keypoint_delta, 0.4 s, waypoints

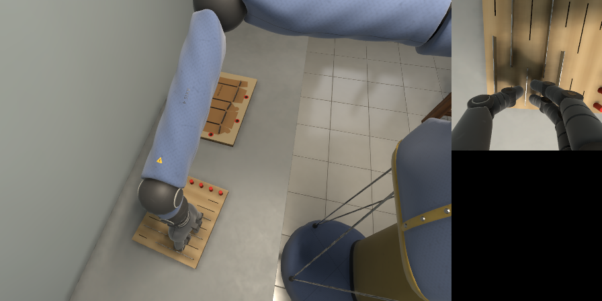R -153 854 189, 0 100 0, 38 0 93, 11, tips 0 -18 176, 15 16 178, -15 15 178. Base. Camera 904, -3 86 50, 100 4 0

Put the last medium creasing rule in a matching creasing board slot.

R500515501501499503497499495t500500500i500500500m500500500 B500500500
